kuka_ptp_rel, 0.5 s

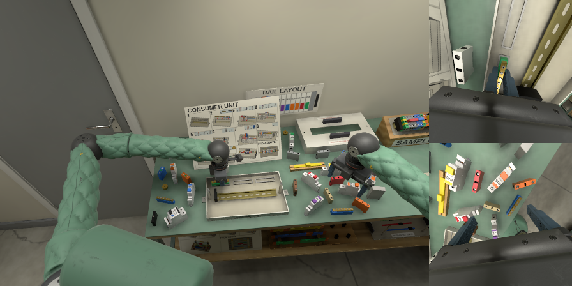R joints 92 80 -89 119 -89 92 -101, 621 -484 131, 0 0 -100, -64 -77 0, 110. L joints 88 31 -97 114 -95 84 7, 646 -5 22, -1 0 -100, -97 -22 0, 13. Torso joints 620. Camera 10 -181 992, 65 19 -73, 18 -98 -10

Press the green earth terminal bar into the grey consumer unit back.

R: PTP_REL {A1 0.06, A2 0.36, A3 0.06, A4 0.52, A5 -0.06, A6 -0.05, A7 0.16}
L: PTP_REL {A1 0.59, A2 0.11, A3 0.53, A4 0.62, A5 0.54, A6 0.55, A7 0.43}
L: GRIP(0.0)
SET_torso({t1 1.3})
